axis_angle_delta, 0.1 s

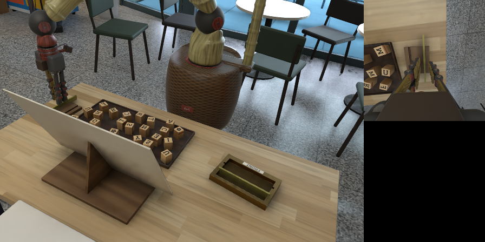R 585 -383 60, 0 0 -100, -9 -100 0, 24. Base. Camera 1265 405 668, -75 -30 -59, -42 90 7

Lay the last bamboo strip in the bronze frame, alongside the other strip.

position: 0.1 -0.1 -1.9; rotation: -0.43 -0.90 0.01 0.1
